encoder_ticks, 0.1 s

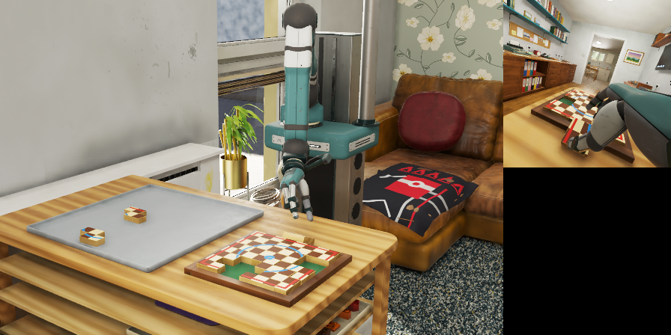R joints -28 40 133 -58 32, 511 276 74, 30 52 -80, 93 2 36, 43, tips 15 7 124, 15 87 125, 7 44 75. Torso joints 561. Base. Camera 1786 1024 610, -79 -56 -27, -58 82 0
1728,2501,3564,1389,2409,43,15,7,124,15,87,125,7,44,75,561,0,0,2048

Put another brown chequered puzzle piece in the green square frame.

1729,2514,3556,1386,2408,43,15,7,124,15,87,125,7,44,75,561,0,0,2048
